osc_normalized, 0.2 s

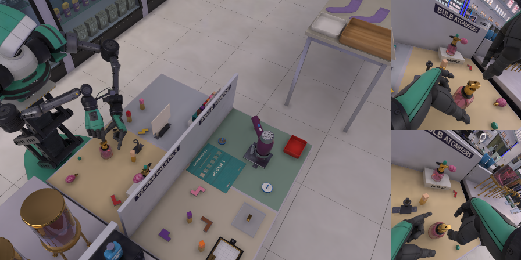R 612 -45 161, 0 -1 -100, 79 -61 1, 22, tips 15 21 124, 15 72 126, 7 44 74, -10 40 66, -22 39 59. L 609 -8 66, 0 -87 -50, -100 1 -1, 72, tips 15 12 123, 15 -106 124, 6 -44 74, -10 -40 66, -21 -39 60. Base. Camera 1459 -640 1397, -32 54 -78, 84 54 3

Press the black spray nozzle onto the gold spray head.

[0.001, -0.003, -0.001, 0.014, -0.007, 0.007, 0.53, 0.000, 0.000, 0.000, 0.000, 0.000, 0.000, 0.000, 0.000, 0.000, 0.000, 0.000, 0.000, 0.000, 0.000, 0.000, -0.003, 0.005, -0.002, 0.010, -0.001, -0.007, -0.42, 0.000, -0.019, 0.006, -0.003, 0.044, 0.007, 0.000, 0.000, 0.000, 0.000, 0.000, 0.000, 0.000, 0.000, 0.000, 0.000, 0.000, 0.000]
